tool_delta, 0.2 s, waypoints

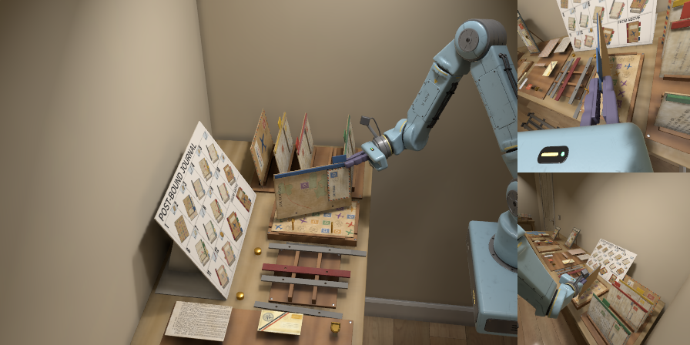R 190 1072 1430, -93 25 -27, -23 19 96, 5. Base. Camera 1240, -3 61 79, 100 5 0

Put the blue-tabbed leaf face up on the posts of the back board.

R509504495501505522495 B500499500
